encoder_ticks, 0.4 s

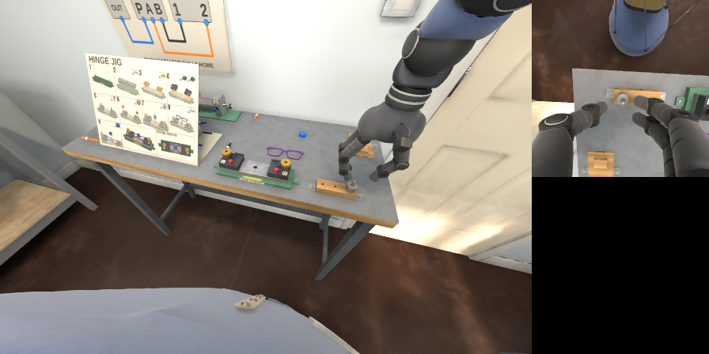R joints 133 32 -105 135 -71 32 97, 503 -85 98, 0 0 -100, -11 99 0, 40, tips 0 -32 177, 15 31 178, -15 31 178. Torso joints 462. Base. Camera 127 24 426, 61 25 -75, 38 -93 0
3559,2418,857,3581,1243,2408,3149,40,0,-32,177,15,31,178,-15,31,178,462,0,0,2048

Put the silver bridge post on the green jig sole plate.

3557,2416,855,3583,1242,2403,3151,40,0,-32,177,15,31,178,-15,31,178,462,0,0,2048
